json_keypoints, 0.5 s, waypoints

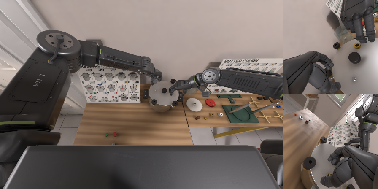R 424 -210 197, 1 0 -100, 23 97 0, 43, tips 13 12 105, 20 67 106, 5 67 105, -8 34 55, -18 33 50. L 520 -92 196, -1 0 -100, -65 76 1, 42, tips 13 -12 104, 20 -67 105, 6 -67 105, -8 -34 56, -17 -33 50. Base. Head 0 58. Camera 124 -2 679, 53 0 -85, 0 -100 0
{"right": {"points": [422.6, -209.6, 317.1, 416.7, -240.4, 197.1, 431.3, -179.3, 197.1], "thumb": [12.7, 11.7, 104.6], "index": [20.0, 67.1, 105.6], "middle": [4.9, 67.3, 105.0], "ring": [-8.3, 33.8, 55.3], "little": [-18.0, 33.0, 50.3]}, "left": {"points": [521.8, -92.9, 316.5, 499.9, -68.8, 196.8, 540.5, -116.0, 196.1], "thumb": [12.6, -12.1, 104.2], "index": [20.2, -66.6, 105.2], "middle": [5.7, -67.3, 105.3], "ring": [-8.1, -34.0, 55.7], "little": [-17.5, -33.1, 50.2]}, "base": [0.0, 0.0, 0.000], "head": [-0.001, 1.012]}

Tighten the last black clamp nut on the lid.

{"right": {"points": [378.6, -204.9, 313.9, 375.2, -236.3, 193.9, 382.6, -173.7, 193.9], "thumb": [12.8, 11.5, 104.6], "index": [20.0, 67.3, 105.6], "middle": [4.9, 66.9, 105.0], "ring": [-8.4, 33.3, 55.3], "little": [-17.8, 33.1, 50.4]}, "left": {"points": [571.9, -98.2, 314.9, 551.1, -74.9, 194.9, 591.9, -122.2, 194.9], "thumb": [12.2, -12.2, 104.2], "index": [20.2, -66.5, 105.2], "middle": [5.7, -66.5, 105.3], "little": [-17.3, -33.2, 50.4]}, "base": [0.0, 0.1, 0.000]}
